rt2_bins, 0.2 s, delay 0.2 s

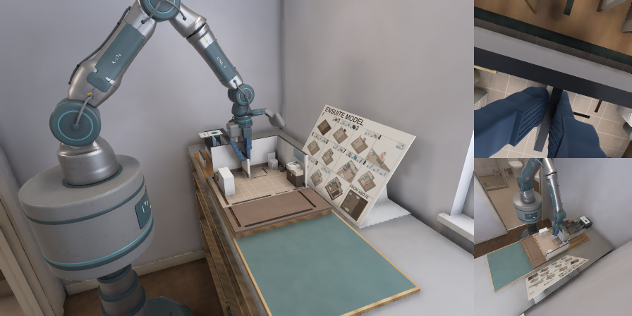R 526 173 108, 1 0 -100, 98 21 1, 7. Base. Camera 432 -831 562, 5 91 -41, 99 -9 -7

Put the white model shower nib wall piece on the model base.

0 127 128 127 128 128 128 254 128 128 128
